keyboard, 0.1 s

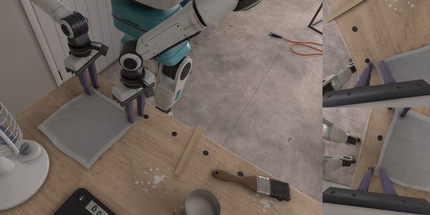R -235 650 607, 0 100 -1, -45 -1 -90, 33. L -59 650 480, 0 100 -1, -72 -1 -69, 33. Camera 665, 4 78 62, 100 -5 0

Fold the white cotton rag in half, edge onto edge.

R> a1 s2 x22 L> a2 r1 s1 x22
